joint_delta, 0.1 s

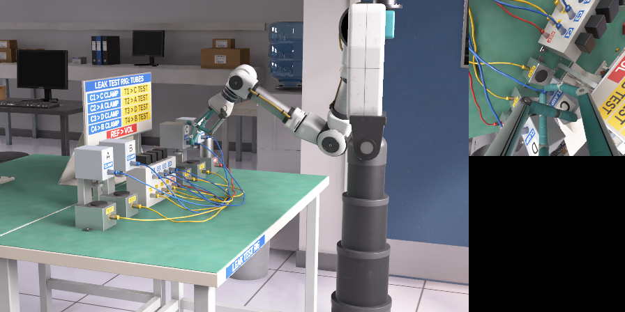R joints 9 24 10 113 19 -84 8, 596 -473 167, 63 -11 -77, 76 -12 64, 37, tips 0 53 154, 9 -5 197, -9 -5 197. Torso joints 467. Base. Camera -22 1854 562, 20 -96 -18, -98 -20 0

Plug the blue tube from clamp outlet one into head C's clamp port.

R505500497490500509498504t500500500i477502492m523503492 B500500500
